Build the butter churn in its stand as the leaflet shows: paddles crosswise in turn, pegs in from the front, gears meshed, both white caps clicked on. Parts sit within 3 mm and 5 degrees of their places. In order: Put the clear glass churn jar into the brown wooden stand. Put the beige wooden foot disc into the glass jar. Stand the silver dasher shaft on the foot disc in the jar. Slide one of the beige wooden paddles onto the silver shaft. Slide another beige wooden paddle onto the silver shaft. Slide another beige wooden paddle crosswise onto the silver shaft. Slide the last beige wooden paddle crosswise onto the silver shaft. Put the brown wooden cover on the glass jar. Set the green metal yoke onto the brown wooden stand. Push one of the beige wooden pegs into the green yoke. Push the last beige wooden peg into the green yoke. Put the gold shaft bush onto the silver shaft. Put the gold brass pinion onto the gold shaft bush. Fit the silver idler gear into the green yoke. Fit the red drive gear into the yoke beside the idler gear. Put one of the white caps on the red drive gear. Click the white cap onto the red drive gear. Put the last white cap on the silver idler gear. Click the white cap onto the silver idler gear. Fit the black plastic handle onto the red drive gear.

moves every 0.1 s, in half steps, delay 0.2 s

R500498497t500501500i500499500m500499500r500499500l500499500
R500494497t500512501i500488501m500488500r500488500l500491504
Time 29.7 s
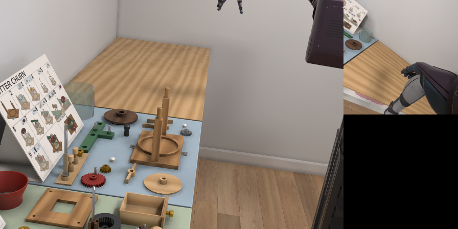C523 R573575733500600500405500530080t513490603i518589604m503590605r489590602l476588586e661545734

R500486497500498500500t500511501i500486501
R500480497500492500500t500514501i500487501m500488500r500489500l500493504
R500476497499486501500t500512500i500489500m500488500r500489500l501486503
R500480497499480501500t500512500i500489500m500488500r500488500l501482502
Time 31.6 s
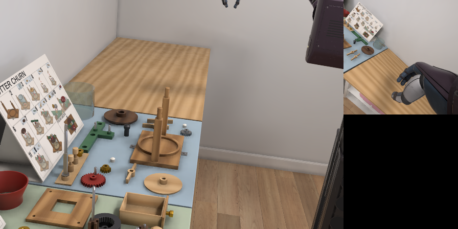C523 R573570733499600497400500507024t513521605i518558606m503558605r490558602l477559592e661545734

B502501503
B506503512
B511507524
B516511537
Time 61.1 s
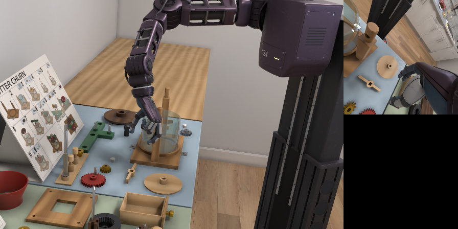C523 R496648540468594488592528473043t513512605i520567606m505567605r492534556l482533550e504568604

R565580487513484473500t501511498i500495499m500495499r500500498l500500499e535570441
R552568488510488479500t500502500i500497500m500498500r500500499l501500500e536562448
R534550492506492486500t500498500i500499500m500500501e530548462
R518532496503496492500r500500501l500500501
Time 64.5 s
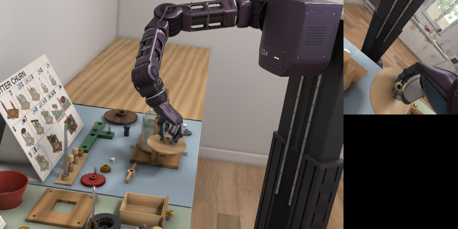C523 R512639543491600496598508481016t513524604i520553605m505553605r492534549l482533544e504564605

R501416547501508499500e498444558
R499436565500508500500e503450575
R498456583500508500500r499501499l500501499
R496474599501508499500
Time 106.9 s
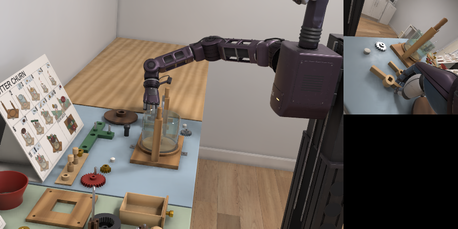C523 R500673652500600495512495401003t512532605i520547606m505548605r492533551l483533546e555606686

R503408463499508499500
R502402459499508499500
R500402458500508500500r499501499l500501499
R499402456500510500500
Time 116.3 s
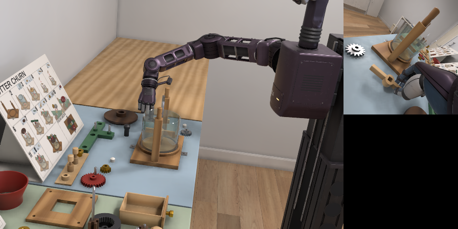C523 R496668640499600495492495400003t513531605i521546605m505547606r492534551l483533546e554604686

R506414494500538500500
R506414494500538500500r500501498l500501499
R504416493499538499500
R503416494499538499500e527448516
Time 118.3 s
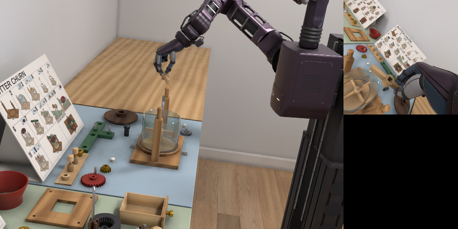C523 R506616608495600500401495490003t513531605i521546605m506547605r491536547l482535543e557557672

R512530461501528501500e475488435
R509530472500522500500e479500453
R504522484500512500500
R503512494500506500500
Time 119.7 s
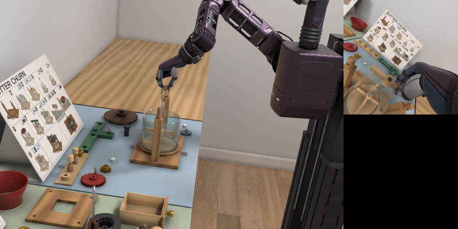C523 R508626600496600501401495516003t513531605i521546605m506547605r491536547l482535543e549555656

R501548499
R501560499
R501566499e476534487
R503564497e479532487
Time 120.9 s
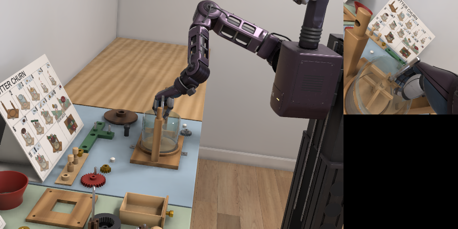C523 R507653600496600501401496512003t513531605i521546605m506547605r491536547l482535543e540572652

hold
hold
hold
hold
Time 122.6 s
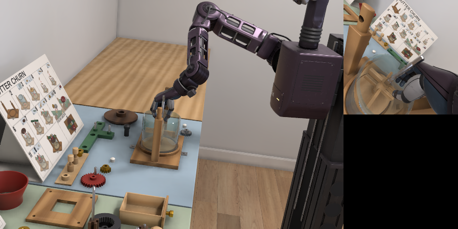C523 R507652600496600501401496509016t513525605i520554606m505553605r491534554l481534548e541571654

R503430497e524452510
R503424497l501500501e528452512
R501426499e528456512
R501438499e524464510
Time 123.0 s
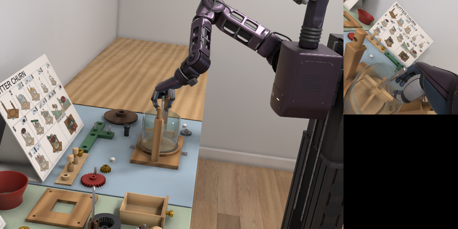C523 R507640600496600501401496509016t513525605i520554606m505553605r491534555l481534549e546561655

R501454499l500499500
R501474496500498500500
R501490496
R501496499500500500500
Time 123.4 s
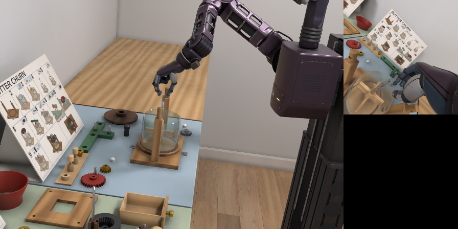C523 R507628600496600501401496509016t513525605i520554606m505553605r491534556l482533550e549556657

R501498499
hold
hold
Rt512505500i501511501m500505502r500500501
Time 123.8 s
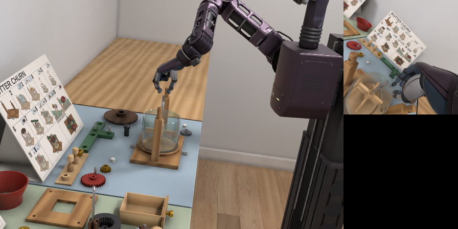C523 R507628600496600501400496509016t513525605i520554606m505553605r491534556l482533550e550556657

Rt532519493i502532498m501524504r500498512l501498504
Rt541535480i502549489m500548499r498520539l498506524
Rt530546467i501553477m499559487r493563540l490536537
Rt504547462i500532482m498549478r494588511l482566520
Rt493531474i499515489m498525484l484561500
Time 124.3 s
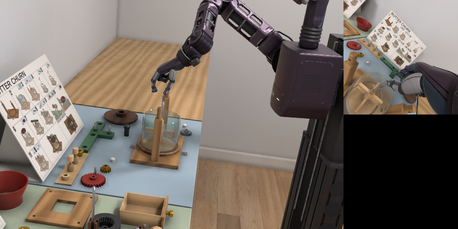C523 R507628600496600501400496509030t551547594i522593601m506588609r491539584l484534565e549556657

Rt495513487i500505495m499509492r500525488l495534489
Rt498502498i501500500m500497502r501503498l500512491
Rt497493508i502493507m500463516r502476514l502498502
Rt490488514i502483512m500422502r504434507l506465512
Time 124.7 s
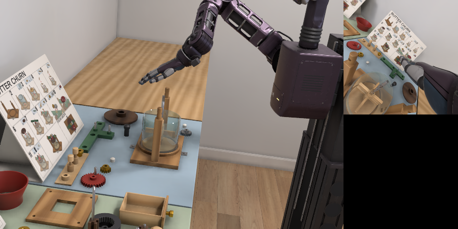C523 R507628600496600501400496509023t551585562i522617585m504624590r485616587l466597577e549556657

Rt482484514i502483511m501418464r505418473l513435495
Rt482489509i500484509m501448449r504441452l513440468
Rt486494504i500491504r502479456l514469461
Rt494497501i500495502
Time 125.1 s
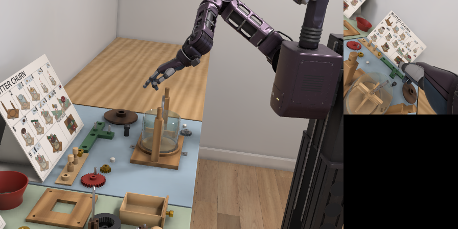C523 R507628600496600501400496509000t537571578i525600599m504538579r491538582l471546583e549556657

Rt498498500m500501496r500501494l500500490
R501500499t500497500r500501498
R498502510m500500499l500501498
R497506525499502501500r500500499l500501499
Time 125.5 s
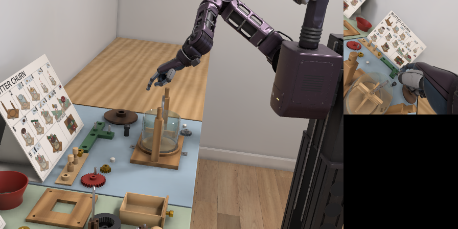C523 R507628600496600501400496509000t528567579i524593602m504534554r492531551l482531548e549556657

R495512549497504503500t499500500r500500499
R491518571494506503500
R486522586494508503500e522544585
R483522595494508503500e530554591
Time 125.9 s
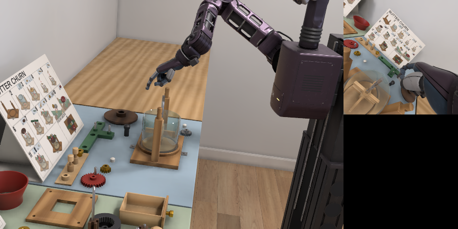C523 R506630608495600499401495511000t528566579i524593602m504534554r492532550l481532546e552559667

R485524599494508503500e539564594
R486524597494508503500e544570588
R485524599496510504500e550566580
R485524596496508504500e553562568
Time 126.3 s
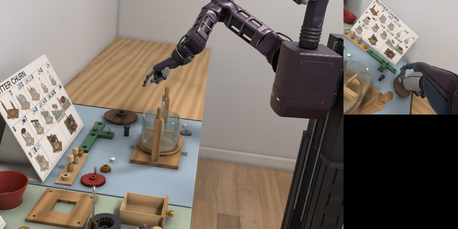C523 R502635628493600495402494517000t527566579i524593602m504534554r492532549l481532546e559572686

R485522590494508503500e552554556
R486518580494508503500e548540543
R491512556496506504500
R494508537
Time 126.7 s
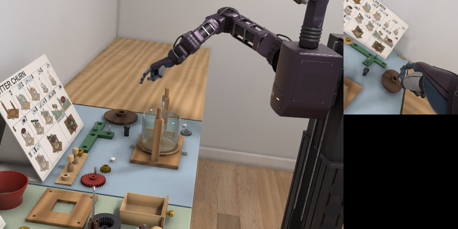C523 R498640648491599491403493523000t527566579i524593602m504534554r492532549l481532546e570583698

R497504517
hold
hold
hold
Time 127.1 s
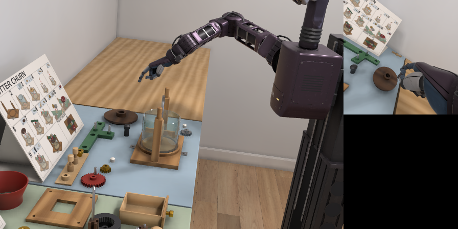C523 R497641655489599490403492525000t527566579i524593602m504534554r492532549l481532546e573585700

B500499503
B500495512
B501490526
B502485539
B502481550
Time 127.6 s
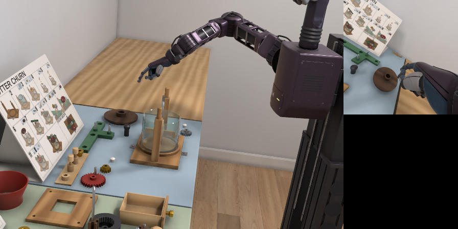C523 R496641653489599490403492522000t527566579i524593602m504534554r492532549l481532546e568585700

B502478559
B503475568
B504473572
B504472573
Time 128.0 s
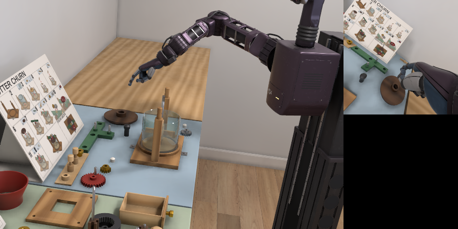C523 R486641639491599488401492506000t527566579i524593602m504534554r492532549l481532546e549585696

B504472573
B503474570
B503476566
B503479557
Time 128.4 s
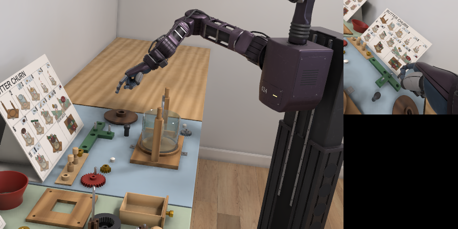C523 R477641618494599486402492484000t527566579i524593602m504534554r492532549l481532546e525585687

B502483546
B501487535
B501492522
B500496509
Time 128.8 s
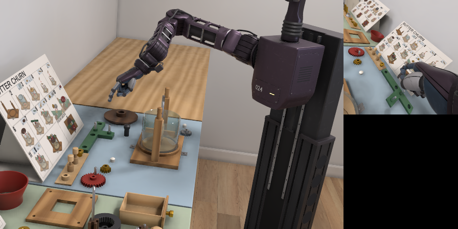C523 R473641601497599486405492468000t527566579i524593602m504534554r492532549l481532546e511585678

hold
hold
hold
hold
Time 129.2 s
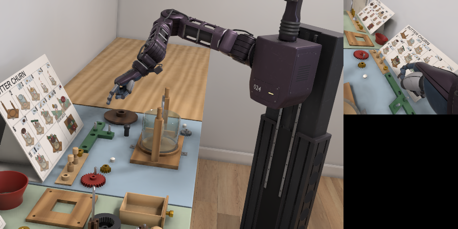C523 R473641598497599486406492466000t527566579i524593602m504534554r492532549l481532546e510585678

hold
R493498510501502501500
R481498521500504503500
R466500539501508504500
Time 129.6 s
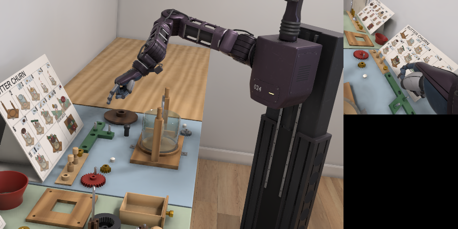C523 R473641598497599486406492466000t527566579i524593602m504534554r492532549l481532546e510585678

R451500556501512507500
R438500569504516510500
R434502576504518510500
R431502578503518511500
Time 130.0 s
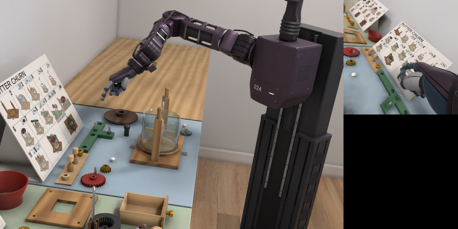C523 R464641608492599487405489472000t527566579i524593602m504534554r492532549l481532546e513588684

R430504577504518513500
R430506577506518511500
R430508577504518510500
R431514576503518511500
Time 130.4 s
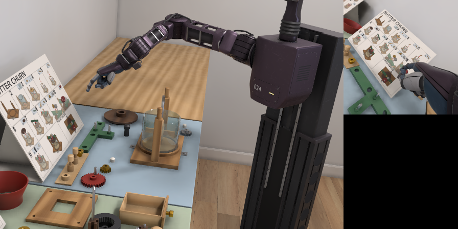C523 R449642624483598491403482484000t527566579i524593602m504534554r492532549l481532546e515591689

R434522573503516511500
R437538567504516510500
R443552562503514509500
R446562559503514509500
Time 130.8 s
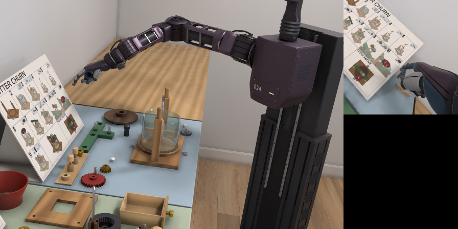C523 R434646640476597496403476496000t527566579i524593602m504534554r492532549l481532546e515594688

R448568556503512509500
R450572555503512509500
R451572553503512509500
R457566545501512507500
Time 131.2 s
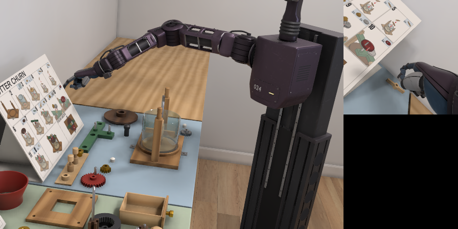C523 R422660653471596500405471504000t527566579i524593602m504534554r492532549l481532546e511599682

R467556535501508507500
R480540520501506504500
R491524508
R500510500
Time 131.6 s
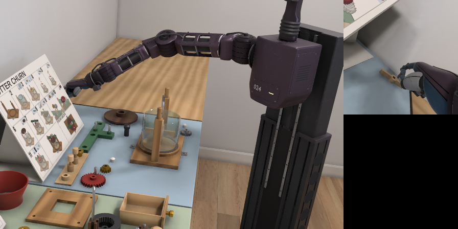C523 R413673663466594504406466510000t527566579i524593602m504534554r492532549l481532546e507608672

hold
hold
hold
hold
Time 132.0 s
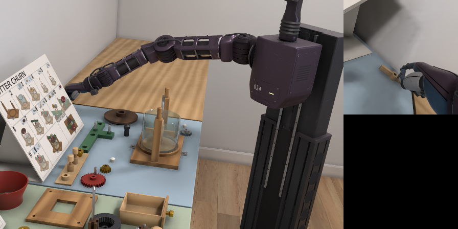C523 R412675663466594504407466511000t527566579i524593602m504534554r492532549l481532546e507610671

hold
hold
R503498500
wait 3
R503504497
R504512496
R504522496
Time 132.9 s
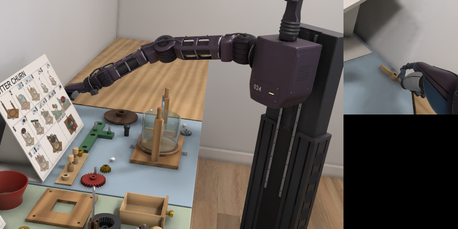C523 R412675663466594504407466511000t527566579i524593602m504534554r492532549l481532546e507610670

R506526494
R506522494501500501500
R506516497
R504508499
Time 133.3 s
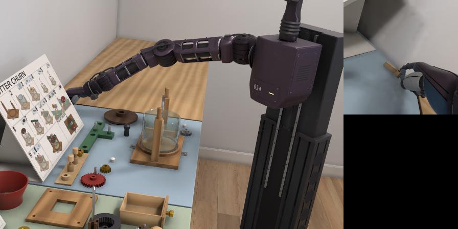C523 R412681663466594504407466511000t527566579i524593602m504534554r492532549l481532546e507614668

hold
Ri500498501
R504500499
R510502499i499498501
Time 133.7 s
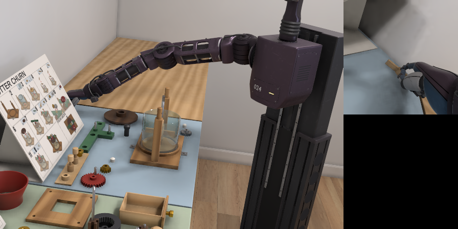C523 R412682663466594505407465511000t527566579i525594601m504534554r492532549l481532546e507615667

R517500497i499497501
R530500496
R542500495i500495502
R548500495
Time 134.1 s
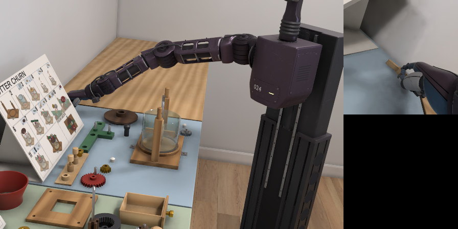C523 R415682662465594505407465511000t527566579i524594601m504534554r492532549l481532546e508614671

R550498493
R548498492i500496501
R544500493
R534500495
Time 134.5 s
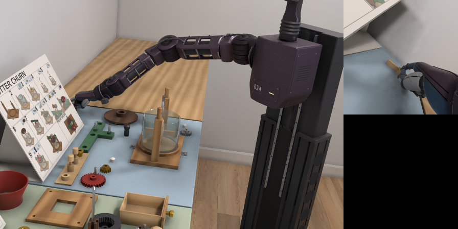C523 R425682661465594505407465511000t527566579i524592602m504534554r492532549l481532546e512611681

R524500496
hold
R504498499
R501486499e499488501
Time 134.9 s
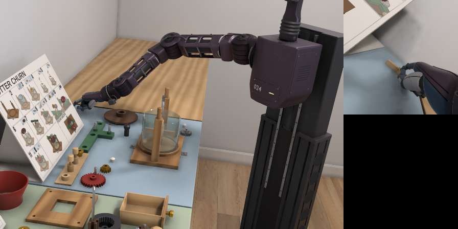C523 R430682660465594505407465511000t527566579i524591602m504534554r492532549l481532546e514609685

R501472499
R501462499i500501500
R503464500i500503500
R501478499i500503499
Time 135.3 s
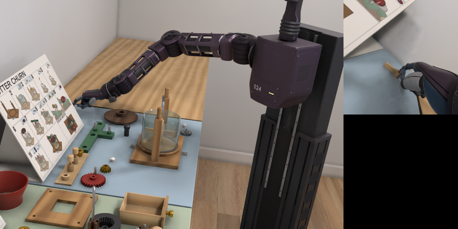C523 R430677660466594505407465511000t527566579i524589603m504534554r492532549l481532546e514606686

hold
R501498499
hold
hold
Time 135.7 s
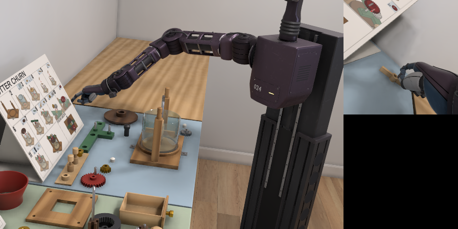C523 R430674660466594505407466511000t527566579i524592602m504534554r492532549l481532546e515605688

hold
Rt500494507i499500501m500499504
Rt498477519i498499501m500499518r500500501
Rt492448526i497497502m500522544l501500501
Rt488436518i497497502m501550546r500501504l501501503
Rt488447506m501550531l501500502
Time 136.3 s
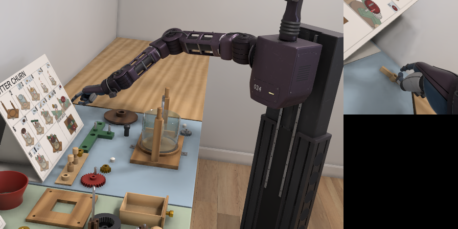C523 R430674660466594505407466511004t525545598i522591603m504533575r492532550l481532546e515605688

Rt492467498m501535509
Rm500517500l500500501
Rm500509499r500501501
hold
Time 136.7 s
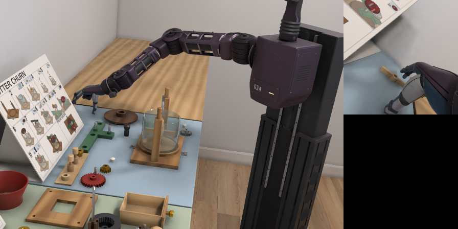C523 R430674660466594505407466511080t514491604i520590604m505585606r492533553l482532548e515605688

R501496499t499508501i500495501m500494500r500501502l500501501
R501490499t499516501i500488501m500488500
R500482500i500487501m500488500
R490472504499498496500t500511500i500488500m500488500
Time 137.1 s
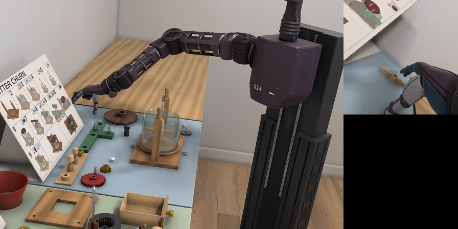C523 R430674660466594505407466511073t513497605i520583605m505583605r492534555l482533550e515605688

R480468508499494490500t500512500i500489500m500488500
R466474514500490483500t500514500i500489500m500488500
R457486516500488480500t500514500i500489500m500488500
R456498515497488483500i500488500m500489500
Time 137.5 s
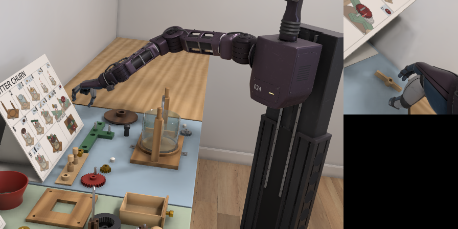C523 R426669662473596503404472508042t512513605i520568606m505568605r492534555l482533550e514603687

R465508512499490487500t501503499i499497499m500498499
R479510507499494493500t500502500i500495500m500496500
R491510503t500503499
R500506500t500501500i500497500
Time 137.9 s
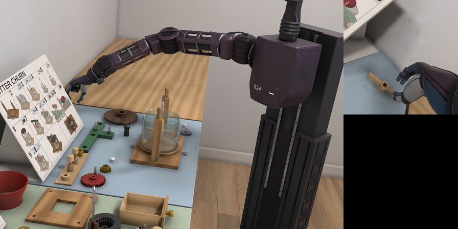C523 R418670665482598500402482501026t513521604i520560605m505560605r492534555l482533550e509604678

Rt500503499i499498499m500498499
Rt500499501i499500500m500499500
hold
hold
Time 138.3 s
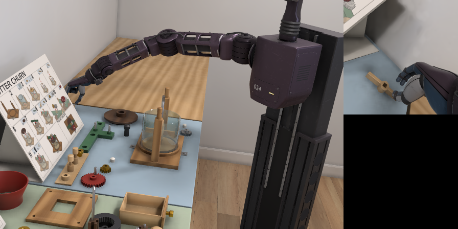C523 R418671665482598500402482501021t513522605i519557605m505556605r492534555l482533550e509605677

Rt500499500i501500500
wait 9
R506508500
R507518501
R507526501503500500500
R504526501t500505500i500495500m500495500
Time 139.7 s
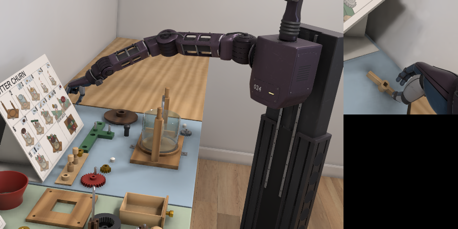C523 R418673665482598500402482501022t513522605i520557605m505556605r492534555l482533550e509606677

R504522499
R504512499t500505500i500495500m500495500
R504506499t500505500i500494500m500495500
Rt500505500i500495500m500495500
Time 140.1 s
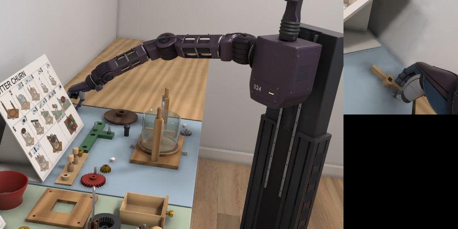C523 R418678666483598501402483501013t513526605i520552605m505552605r492534555l482533550e508609675

Rt500505500i500494500m500495500
Ri499494500m500494500
Rt500503499i499498499m500498499
Rt501508497i499496498m500497498r500500499l501500499
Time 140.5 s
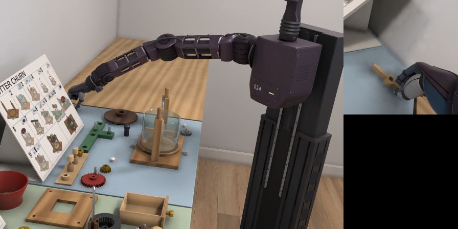C523 R418678666482598501402482501005t513529605i521547606m505547606r492534555l482533550e508609674

Rt501514495i499495497m500496497r500500497l501500498
R504492499m500495497
R506482497500498500500i498494498m499494497l501500498e501484507
R513466490500494500500r500500498l501500498
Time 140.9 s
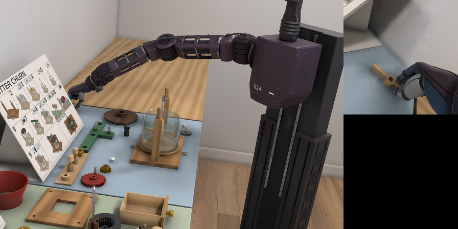C523 R418678666483598501402483501004t512531604i520547605m506547605r492534553l482533548e508609674

R524450479500488500500r500500498
R537438466500480500500t502513496r500500498l500500498
R549428455499470501500
R557424447500466500500r500500498l500500498
